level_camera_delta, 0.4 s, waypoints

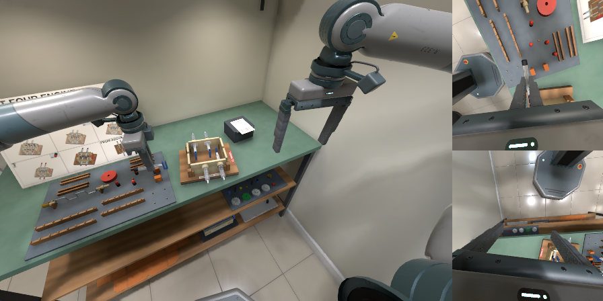R 202 301 350, 0 100 0, -97 0 -23, 128. L -266 453 401, -1 100 0, -24 0 97, 8. Base. Head -13 43. Camera 573, 0 69 73, 100 0 0

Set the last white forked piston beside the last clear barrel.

R500500500 L577487556501418499492 B500500500
